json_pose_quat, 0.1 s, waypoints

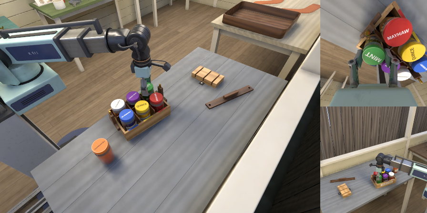R 362 -496 109, 0 0 -100, -83 -55 0, 56. Base. Camera 10 -925 621, 46 46 -76, 66 -75 -6
{"arm": {"position": [0.362, -0.496, 0.109], "rotation": [0.001, -0.882, 0.472, -0.001], "gripper": 0.056}, "base": [0.000, 0.000, 0.000]}

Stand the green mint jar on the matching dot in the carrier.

{"arm": {"position": [0.362, -0.496, 0.100], "rotation": [0.004, -0.880, 0.475, 0.004], "gripper": 0.046}}
